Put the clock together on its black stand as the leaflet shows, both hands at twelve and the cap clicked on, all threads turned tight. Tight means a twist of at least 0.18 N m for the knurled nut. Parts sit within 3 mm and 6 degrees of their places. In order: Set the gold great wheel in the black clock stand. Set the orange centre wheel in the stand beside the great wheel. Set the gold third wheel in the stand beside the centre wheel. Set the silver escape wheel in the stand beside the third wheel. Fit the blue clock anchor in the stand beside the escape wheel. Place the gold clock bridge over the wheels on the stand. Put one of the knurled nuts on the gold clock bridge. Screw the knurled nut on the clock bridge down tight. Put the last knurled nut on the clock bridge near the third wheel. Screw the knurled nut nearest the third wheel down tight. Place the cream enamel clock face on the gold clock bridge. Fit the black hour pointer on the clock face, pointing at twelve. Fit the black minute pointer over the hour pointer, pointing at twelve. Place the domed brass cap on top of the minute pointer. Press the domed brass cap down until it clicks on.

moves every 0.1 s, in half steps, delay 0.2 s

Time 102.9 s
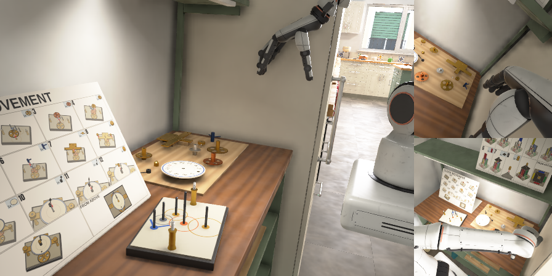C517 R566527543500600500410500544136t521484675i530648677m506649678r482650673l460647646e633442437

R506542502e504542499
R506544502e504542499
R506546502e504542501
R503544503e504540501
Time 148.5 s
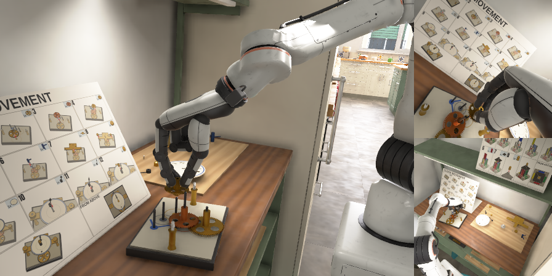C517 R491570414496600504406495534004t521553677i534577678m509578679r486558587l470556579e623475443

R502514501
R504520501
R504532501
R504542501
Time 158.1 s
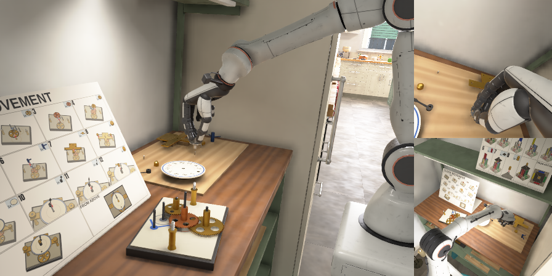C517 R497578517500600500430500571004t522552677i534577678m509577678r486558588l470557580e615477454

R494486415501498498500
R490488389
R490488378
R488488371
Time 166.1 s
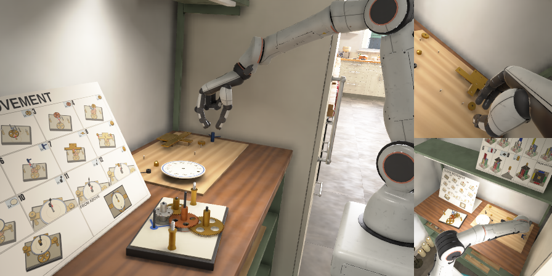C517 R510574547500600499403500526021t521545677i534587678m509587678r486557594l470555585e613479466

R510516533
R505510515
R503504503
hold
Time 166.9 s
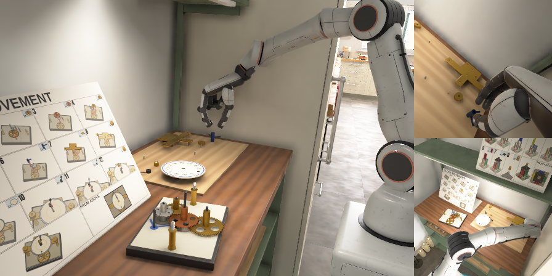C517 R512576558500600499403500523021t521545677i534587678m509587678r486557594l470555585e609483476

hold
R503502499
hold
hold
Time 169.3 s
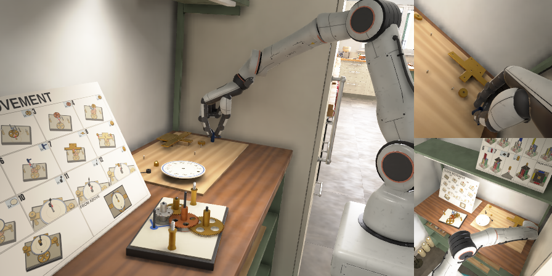C517 R512585557500600501403500523005t521552677i535577679m509578678r486557594l470555585e607484477

Rr500500496l501501497
Rr499501497l501501497
hold
R504496499
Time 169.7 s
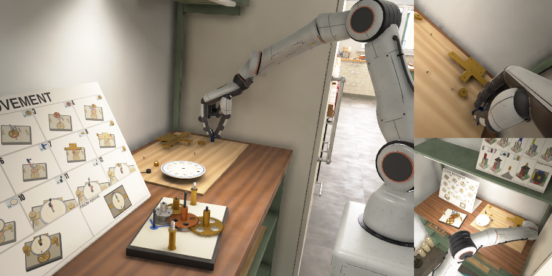C517 R512585557500600501403500523003t522553677i534579678m509577678r486557589l470556581e607484477

R504490499
R504484501
R504482501
R504482501
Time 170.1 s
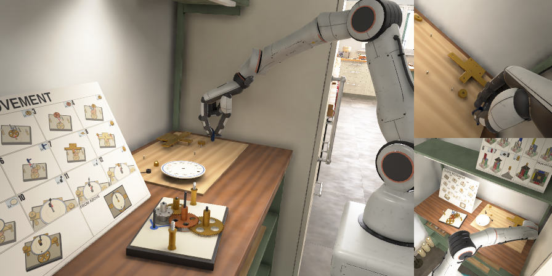C517 R512583557500600501403500523003t522553677i534579678m509577678r486558588l470557580e607484477

R504482501
R504490501
hold
R504502501
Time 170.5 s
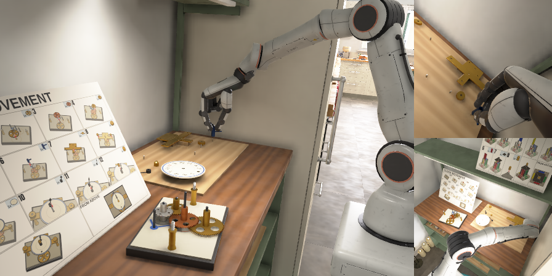C517 R512579557500600501403500523003t522553677i534578678m509577678r486558588l470557580e608483476

hold
R504500499t499504499i499497499m500498499r500500499
R503492492
R500484481
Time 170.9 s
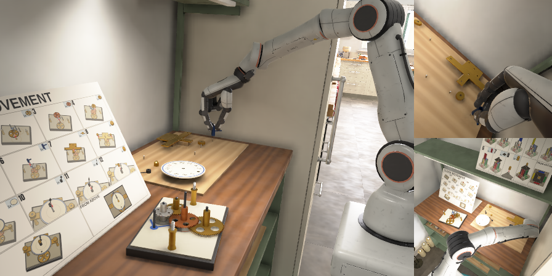C517 R512579557500600501403500523003t522553677i534578678m509577678r486558588l470557580e608483476

R493484453500498500500
R489490422
R483494397500496500500
R482492383
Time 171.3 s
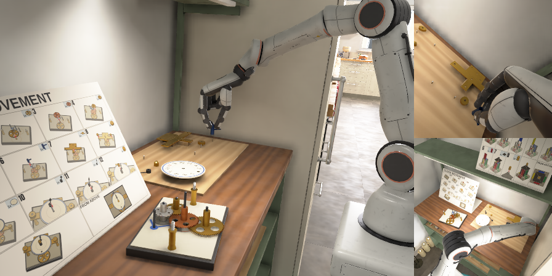C517 R510576550500600501403500522003t521553677i534578678m509577678r486558587l470557579e610481472

R480492376499496502500
R482492377
R482492377
R482492377497496501500
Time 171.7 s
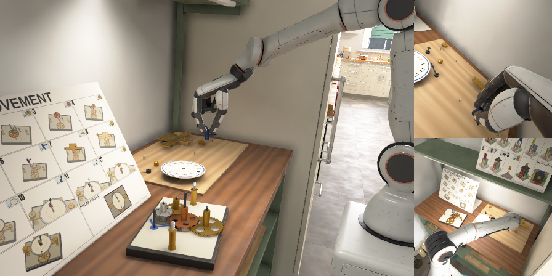C517 R505574524499600502402499520003t521553677i534578678m509577678r486558587l470557579e616477459

R481492379
R480492381499496502500
R480492381
R480492376497496501500
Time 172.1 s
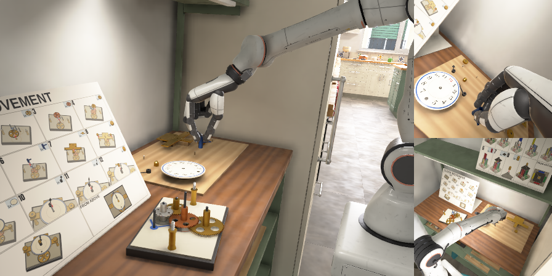C517 R500572497499600502402499518003t521553677i534578678m509577678r486558587l470557579e625475449

R479492378
R479490378497496501500
R482490377497496501500
R482490377497496501500
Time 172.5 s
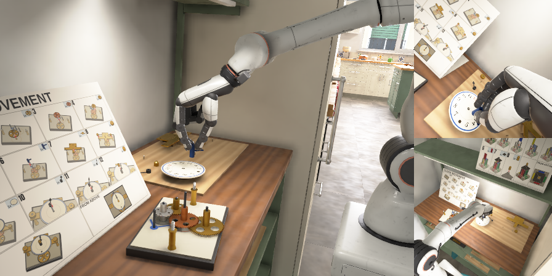C517 R495570470499600503401498516003t521553677i534578678m509577678r486558587l470557579e630475445

R479490378
R479492378497496501500
R478492376
R480492376497496501500
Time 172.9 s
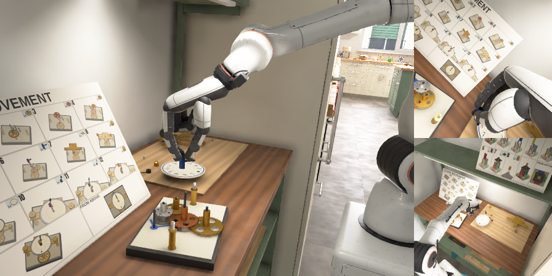C517 R490568443498600504401497514003t521553677i534578678m509577678r486558587l470557579e630475446

R480490376
R481492379497498501500
R484502395499498502500
R486512412499496502500
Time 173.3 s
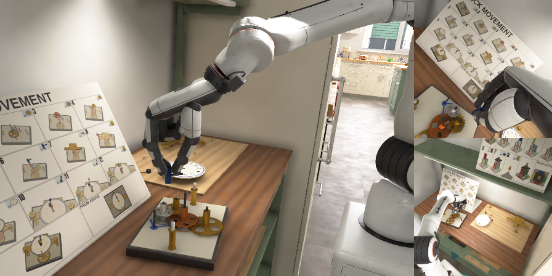C517 R485566416497600504401497512003t521553677i534578678m509577678r486558587l470557579e623475444

R493522447
R498524476
R501516496
hold
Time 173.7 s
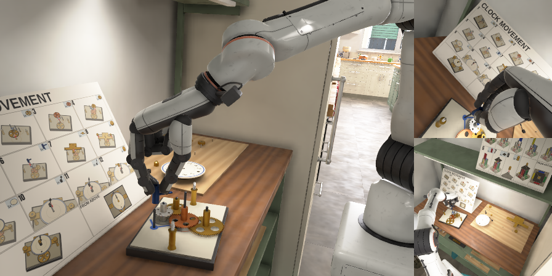C517 R481569400497600505401496510003t521553677i534578678m509577678r486558587l470557579e615476439

R505500504
hold
hold
hold
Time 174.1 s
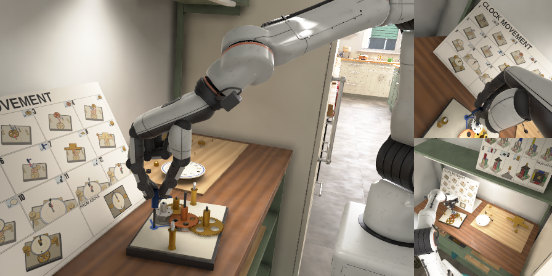C517 R481570400496600504401496510003t521553677i534578678m509577678r486558587l470557579e614476439

R503498503
R502498505
hold
hold
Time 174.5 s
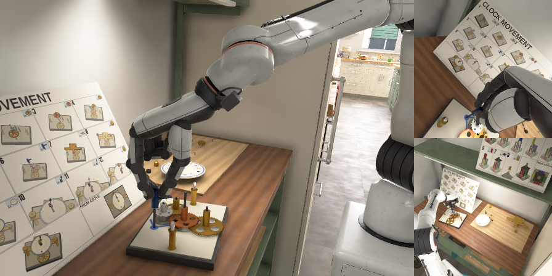C517 R481570400496600504401496510003t521553677i534578678m509577678r486558587l470557579e614476439

hold
R504502499501502498500
R503506499499504496500
R503514499
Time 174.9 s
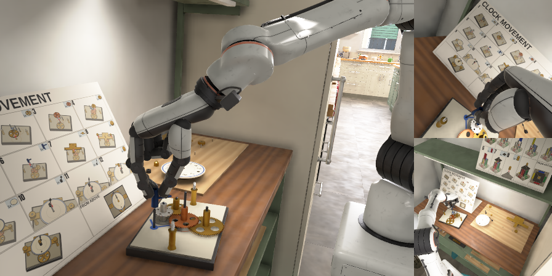C517 R481570400497600504401496510003t521553677i534578678m509577678r486558587l470557579e614476439

R502520501
R504532501
R504542501
R504540501
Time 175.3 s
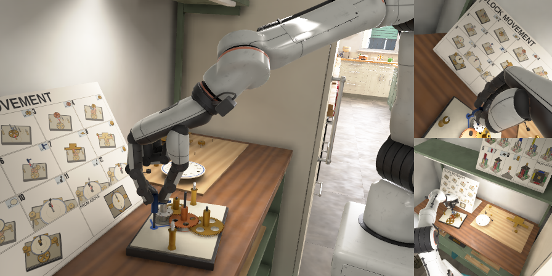C517 R481574400498600504401498512003t521553677i534578678m509577678r486558587l470557579e612477438

R504530501
R504516501
hold
hold
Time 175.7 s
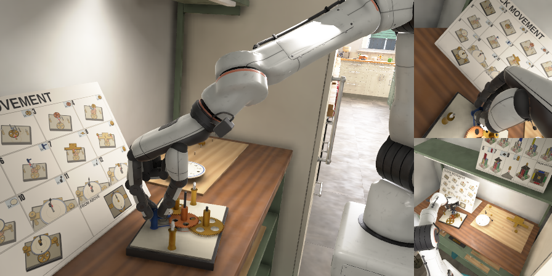C517 R481581400499600504401498512003t521553677i534578678m509577678r486558587l470557579e610477437

Rt500503499i500498499
Rt500501500i500499500m500499500
Rt500499500i500501500m500501500
Rt500499500i500502500m500502500
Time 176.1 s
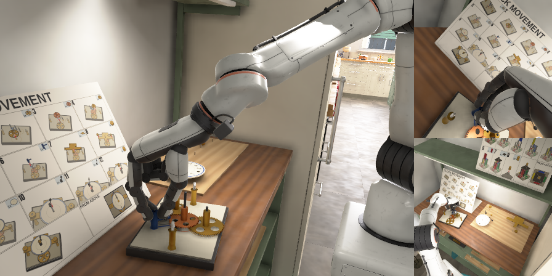C517 R481582400499600504401498512004t521553677i534578678m509577678r486558587l470557579e610478437

Rt500498500i500502500m500502500
Rt500497500i500503500m500503500
Rt500495500i500506500m500507500r500500501l500500501
Ri500506500m500508500r500500503l500500502
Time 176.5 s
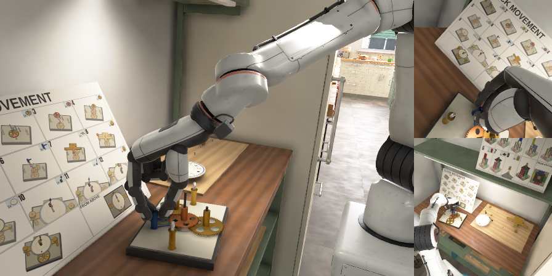C517 R481582400499600504401498512008t521551677i534580678m509579679r486558587l470557579e610478437

hold
Rm500502500r500500503l500500502
Rr500500503l500500502
Rl500499502
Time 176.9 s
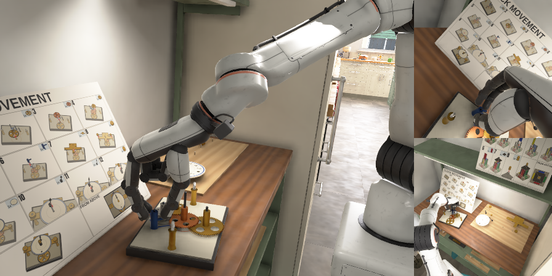C517 R481582400499600504401498512019t521547677i534586678m509587678r486558590l469557581e610478437

Rr500500502
Rl501499501
Rl501499501
hold
